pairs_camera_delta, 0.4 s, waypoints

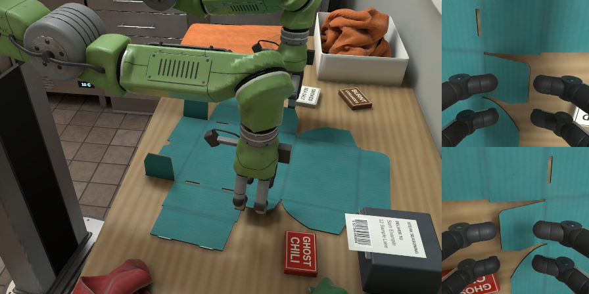R 64 87 782, 3 71 71, 28 -68 67, 30, tips 18 -23 131, 18 23 131, -18 23 131, -18 -23 130. L 155 -105 1023, -3 85 53, 28 -50 81, 30, tips 18 23 130, 18 -23 131, -18 -23 131, -18 23 131. Base. Camera 613, 0 -78 -63

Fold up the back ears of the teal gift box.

R: position x=+0 y=+4 z=+0 rotation rx=+0.7 ry=+0.2 rz=-0.3 grip=-1 thumb thumb_x=+0 thumb_y=+0 thumb_z=+0 index index_x=+0 index_y=+0 index_z=+0 middle middle_x=+0 middle_y=+0 middle_z=+0 ring ring_x=+0 ring_y=+0 ring_z=+0 | L: position x=+1 y=+1 z=+3 rotation rx=-0.8 ry=-0.2 rz=+0.2 grip=+1 thumb thumb_x=+0 thumb_y=+0 thumb_z=+0 index index_x=+0 index_y=+1 index_z=+0 middle middle_x=+0 middle_y=+1 middle_z=+0 ring ring_x=+0 ring_y=+0 ring_z=+0 | base forward=+0 left=+0 turn_left=+0.0
